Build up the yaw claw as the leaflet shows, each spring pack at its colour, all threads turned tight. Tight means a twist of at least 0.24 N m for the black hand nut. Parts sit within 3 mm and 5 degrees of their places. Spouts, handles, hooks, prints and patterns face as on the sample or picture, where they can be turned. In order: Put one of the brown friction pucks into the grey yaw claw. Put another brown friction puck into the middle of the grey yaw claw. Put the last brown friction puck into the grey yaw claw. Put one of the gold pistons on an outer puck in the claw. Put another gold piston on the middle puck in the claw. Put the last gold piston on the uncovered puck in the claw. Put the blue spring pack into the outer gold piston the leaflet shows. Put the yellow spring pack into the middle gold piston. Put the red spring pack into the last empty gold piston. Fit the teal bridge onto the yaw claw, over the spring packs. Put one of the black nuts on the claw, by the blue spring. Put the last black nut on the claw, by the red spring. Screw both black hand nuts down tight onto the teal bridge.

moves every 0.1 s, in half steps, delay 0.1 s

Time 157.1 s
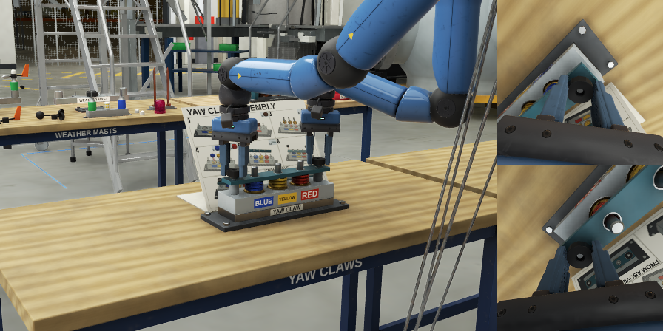C514 R542588641499600500401499512034e610545602 L489588608500600500410500544034e542519548

R499500497500610500500 L500500500500608500500
R499500497500610500500 L500500500500610500500
R499500497500608500500 L500500500500610500500
R499500497500610500500 L500500500500610500500
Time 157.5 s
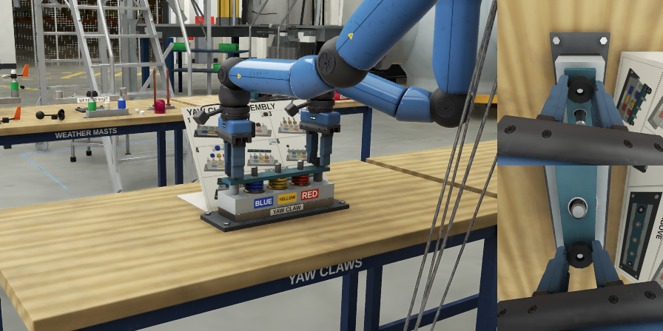C514 R542588641500600500442499582034e610545602 L489588608500600500472500596034e542518548

R499500497498606499500 L501500498500606500500
R499500497498594499500 L501500498500594500500
R499500497500574500500 L501500498500574500500
R499500497500542500500 L501500498500542500500
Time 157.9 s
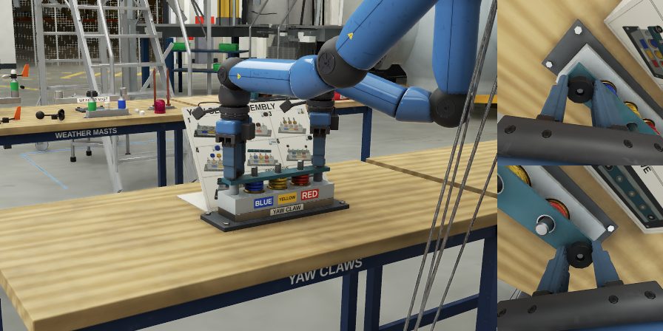C514 R542588641500600501516499599034e610545602 L489588608500600500548500587034e541518548

R499500497500516500500 L501500498500514500500
hold
hold
R501500498500500500500
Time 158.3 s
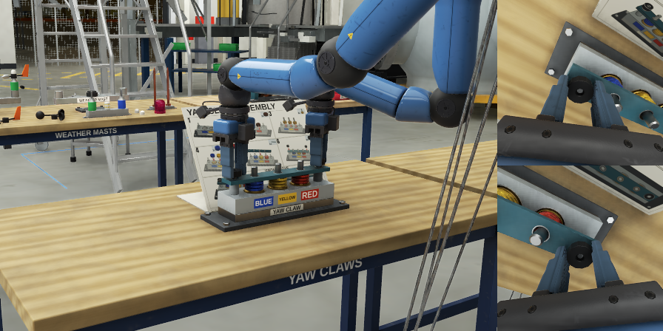C514 R542588641500600501536499593034e610545602 L489588608500600500564500577034e541518548

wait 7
R501500498500500500512 L501498498500500500512
hold
hold
R500498500
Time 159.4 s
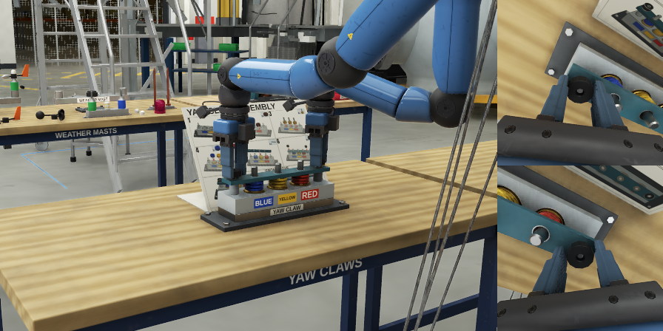C514 R542588641500600500536499593046e610545602 L489588608500600500564500577034e542519548

R500498500
hold
L499500502
R500500500500478500500 L499500502500480500500
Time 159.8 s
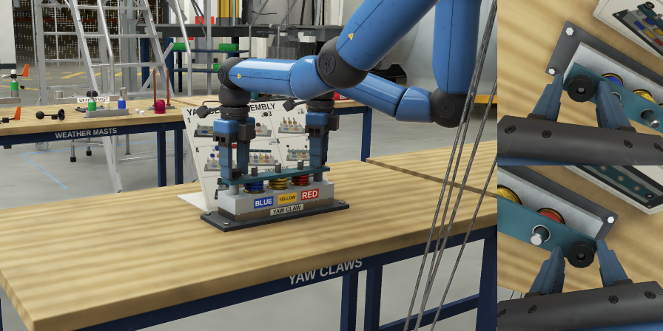C514 R542588641500600501536499593046e610545602 L490588607500600500564500577046e542519548

R500500500498448499500 L500500500500452500500
R500500500498422499500 L500500500500424500500
R500500500500404500500 L500500500500404500500
R501500498499394502500 L500498500500394500500
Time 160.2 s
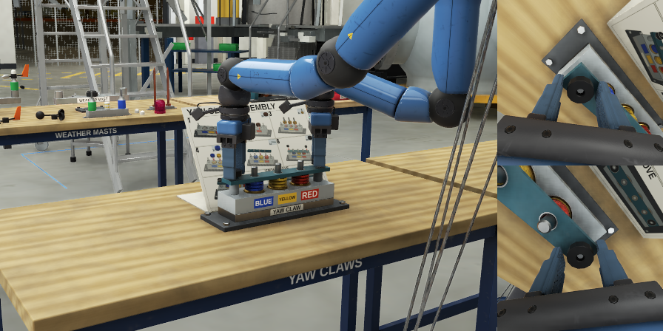C514 R541588641500600500492500600046e609545603 L489588608500600500526500597046e541518548

R501500498500392500500 L500498500500390500500
R500498500500392500500 L500500500500390500500
R500498500500390500500 L500500500500392500500
R500500500500390500500 L501500498500392500500
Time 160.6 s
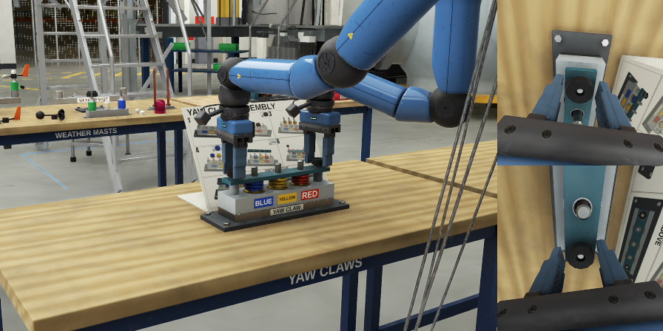C514 R541588641500600500421500562046e610545602 L489588608500600500446500584046e541518548

R500500500500390500500 L503498499500390500500
R500500500500390500500 L502498501500390500500
R500500500500392500500 L500500500500392500500
R500500500500392500500 L500500500500392500500
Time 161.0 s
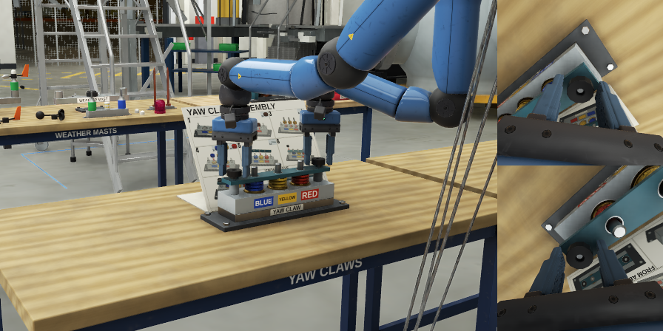C514 R541588641500600500402500482046e610545602 L490588608500600500401500517046e542519548

R500498500500390500500 L500500500500390500500
R501498498500390500500 L500500500501390498500
R501500498500390500500 L500498500501390498500
R500500500500392500500 L501498498500390500500
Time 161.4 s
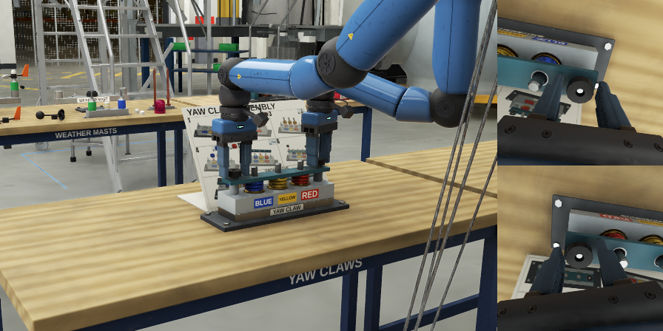C514 R541588641500600500447500415046e610545602 L489588608500600500422500438046e542519548

R500500500500392500500 L501500498500392500500
R500500500500390500500 L500500500500392500500
R500500500500390500500 L500498500500390500500
R500498500500392500500 L502500501500390500500
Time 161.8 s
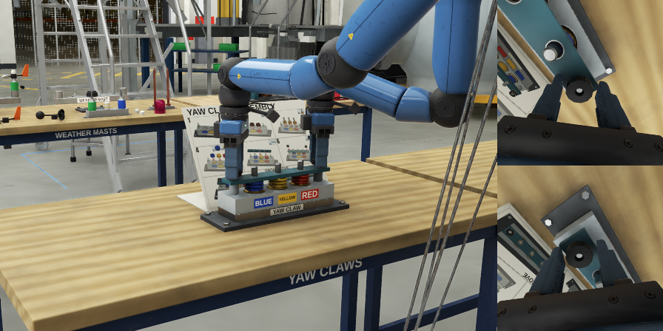C514 R541588641500600500527500404046e610545602 L489588608500600500493500400046e542519548

R502498501500392500500 L502500501500392500500
R502500501500390500500 L500498500500392500500
R501500498502390501500 L500498500500390500500
R500500500502392501500 L501500498500390500500
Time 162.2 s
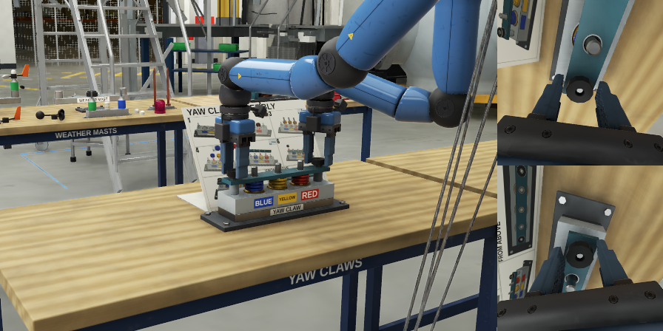C514 R542588641500600499584500446046e610545602 L490588608500600500561500421046e542519548

R500500500500392500500 L501500498500392500500
R500500500500390500500 L500500500500392500500
R500498500500390500500 L500500500500390500500
R500498500500400500500 L500500500500400500500
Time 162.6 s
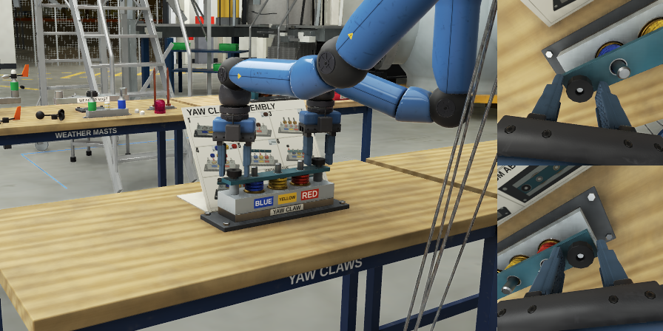C514 R541588641500600500593500536046e610545602 L490588608500600500600500503046e542518548

R500500500500416500500 L500500500500416500500
R501500498500444500500 L500498500502444501500
R501500498500476500500
L501500498500496500500
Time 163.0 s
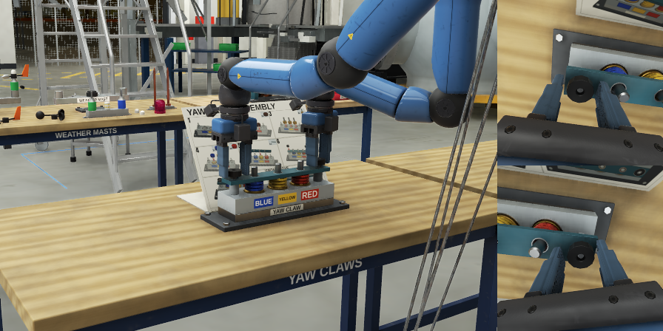C514 R541588641500600500562500579046e610545602 L489588608500600501585500553046e542519548

R500500500500500500460 L500500500500500500460
R500498500500502500460 L500500500500500500460
R500498500500502500460 L500500500500500500460
R500500500500500500463
